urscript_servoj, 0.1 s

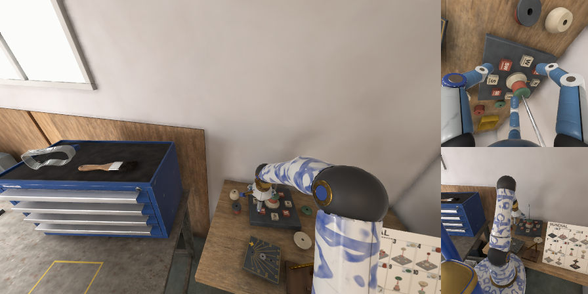R joints 1 27 19 106 -28 33 40, 572 99 142, 32 -4 -95, 95 -6 32, 82, tips 0 -49 147, 42 25 146, -42 25 147. Torso joints 575. Base. Camera 26 171 771, 82 19 -53, 23 -97 0
servoj([0.0138, 0.4798, 0.3245, 1.8484, -0.4921, 0.5797, 0.7044])
rq_move(108)
set_thumb([0.000, -0.049, 0.147])
set_index([0.042, 0.025, 0.146])
set_middle([-0.042, 0.025, 0.147])
set_torso([0.575])
set_base([0.000, 0.000, 0.0000])

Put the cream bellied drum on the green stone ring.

servoj([-0.1761, 0.5809, 0.2488, 1.7153, -0.5143, 0.6646, 0.9476])
set_thumb([0.000, -0.049, 0.146])
set_index([0.043, 0.025, 0.146])
set_base([0.000, 0.000, 0.0003])
